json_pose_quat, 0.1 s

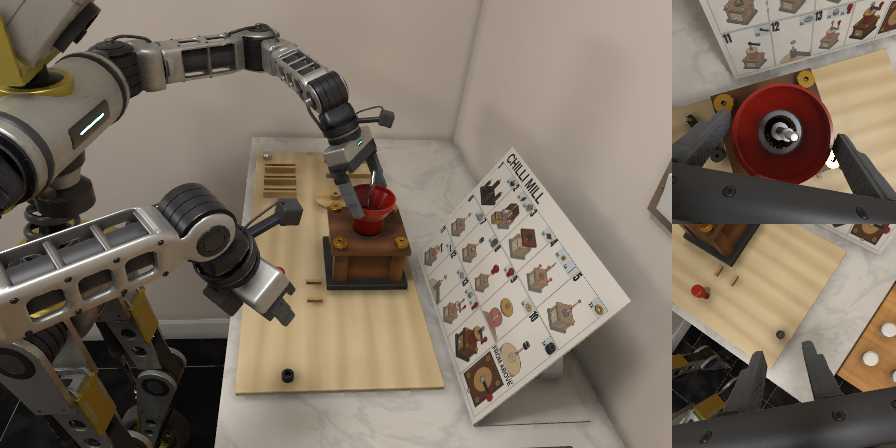R 433 -220 224, 27 38 -88, 82 -58 0, 38. L 548 137 179, 44 -16 -88, -34 -94 0, 106. Camera 531 -693 706, -4 81 -58, 99 9 6
{"right": {"position": [0.433, -0.220, 0.224], "rotation": [0.113, -0.862, -0.445, -0.214], "gripper": 0.038}, "left": {"position": [0.548, 0.137, 0.179], "rotation": [0.042, 0.955, -0.170, 0.240], "gripper": 0.106}}

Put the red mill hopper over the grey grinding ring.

{"left": {"rotation": [0.042, 0.955, -0.170, 0.239], "gripper": 0.108}}
